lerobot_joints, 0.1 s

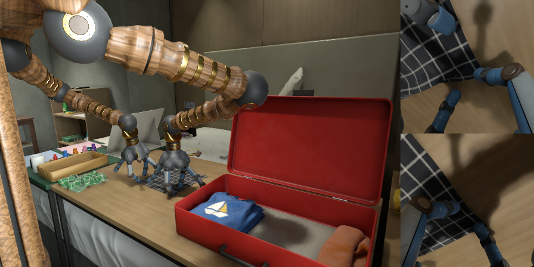R joints 27 74 -116 107 65 -71 -105, 531 -19 18, 0 0 -100, -98 -22 0, 40, tips 0 -30 179, 146 0 157, 0 29 179, -144 0 160. L joints 56 73 -124 123 44 -74 99, 525 219 23, 19 6 -98, -93 -31 -20, 38, tips 0 28 178, 146 0 157, 0 -30 179, -146 0 158. Torso joints 397. Base. Camera -184 -768 502, 75 63 -23, 64 -77 -4
{"right_j1.pos": 27.5, "right_j2.pos": 73.6, "right_j3.pos": -116.0, "right_j4.pos": 107.2, "right_j5.pos": 65.1, "right_j6.pos": -71.4, "right_j7.pos": -105.0, "right_grip.pos": 20, "right_thumb_x.pos": 0.0, "right_thumb_y.pos": -30.1, "right_thumb_z.pos": 179.0, "right_index_x.pos": 145.8, "right_index_y.pos": -0.1, "right_index_z.pos": 157.2, "right_middle_x.pos": 0.3, "right_middle_y.pos": 29.2, "right_middle_z.pos": 178.7, "right_ring_x.pos": -143.8, "right_ring_y.pos": 0.0, "right_ring_z.pos": 159.6, "left_j1.pos": 55.9, "left_j2.pos": 73.3, "left_j3.pos": -123.6, "left_j4.pos": 122.7, "left_j5.pos": 44.1, "left_j6.pos": -74.5, "left_j7.pos": 99.0, "left_grip.pos": 19, "left_thumb_x.pos": 0.0, "left_thumb_y.pos": 28.0, "left_thumb_z.pos": 178.4, "left_index_x.pos": 146.2, "left_index_y.pos": 0.2, "left_index_z.pos": 157.3, "left_middle_x.pos": -0.2, "left_middle_y.pos": -29.7, "left_middle_z.pos": 179.0, "left_ring_x.pos": -145.8, "left_ring_y.pos": 0.0, "left_ring_z.pos": 157.6, "t1.pos": 396.7, "forward.pos": 0.0, "left.pos": 0.0, "turn_left.pos": 0.0}

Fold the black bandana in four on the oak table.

{"right_j1.pos": 28.2, "right_j2.pos": 73.5, "right_j3.pos": -116.6, "right_j4.pos": 108.6, "right_j5.pos": 64.4, "right_j6.pos": -71.7, "right_j7.pos": -104.1, "right_grip.pos": 23, "right_thumb_x.pos": 0.0, "right_thumb_y.pos": -29.7, "right_thumb_z.pos": 179.6, "right_index_x.pos": 145.9, "right_index_y.pos": -0.1, "right_index_z.pos": 157.1, "right_middle_x.pos": 1.1, "right_middle_y.pos": 33.8, "right_middle_z.pos": 180.7, "right_ring_x.pos": -147.1, "right_ring_y.pos": 0.0, "right_ring_z.pos": 156.3, "left_j1.pos": 56.0, "left_j2.pos": 72.5, "left_j3.pos": -124.5, "left_j4.pos": 123.5, "left_j5.pos": 42.6, "left_j6.pos": -75.2, "left_j7.pos": 100.1, "left_grip.pos": 27, "left_thumb_x.pos": 0.0, "left_thumb_y.pos": 41.1, "left_thumb_z.pos": 183.5, "left_index_x.pos": 146.4, "left_index_y.pos": 0.3, "left_index_z.pos": 157.7, "left_middle_x.pos": -0.2, "left_middle_y.pos": -30.1, "left_middle_z.pos": 179.1, "left_ring_x.pos": -146.5, "left_ring_y.pos": 0.0, "left_ring_z.pos": 157.0, "t1.pos": 396.1, "forward.pos": 0.1, "left.pos": 0.1, "turn_left.pos": 0.0}
